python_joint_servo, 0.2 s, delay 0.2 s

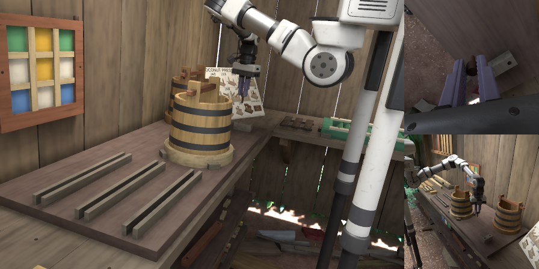R joints 14 114 106 93 67 74 -164, 529 -462 217, 1 0 -100, 90 -44 1, 15. Torso joints 690. Base. Camera 277 889 430, 28 -92 -29, -94 -32 10
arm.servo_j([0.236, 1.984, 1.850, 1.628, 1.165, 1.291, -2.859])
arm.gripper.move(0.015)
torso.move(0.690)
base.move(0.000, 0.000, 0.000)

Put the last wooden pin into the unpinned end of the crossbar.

arm.servo_j([-0.082, 1.973, 1.566, 1.838, 1.185, 1.476, -2.937])
arm.gripper.move(0.000)
torso.move(0.689)
